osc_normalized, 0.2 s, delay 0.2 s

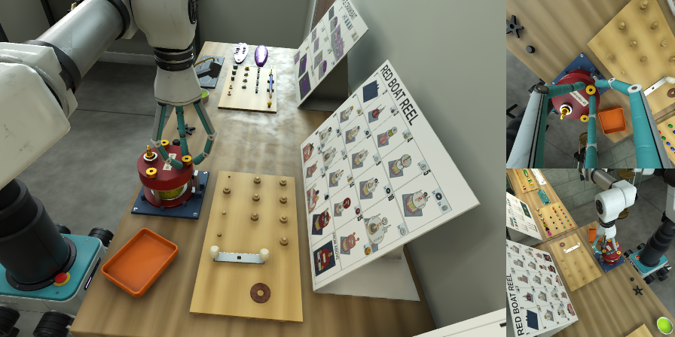R 512 -5 110, 0 0 -100, 33 -94 0, 26, tips 0 -19 199, 19 6 200, -14 12 200. Base. Camera 662 -470 530, -2 73 -68, 99 8 6

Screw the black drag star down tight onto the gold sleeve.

[0.002, 0.000, 0.003, 0.000, 0.000, 0.000, 0.48, 0.000, 0.000, 0.000, 0.002, 0.007, 0.001, 0.000, 0.000, 0.000, 0.000, 0.000, 0.000]
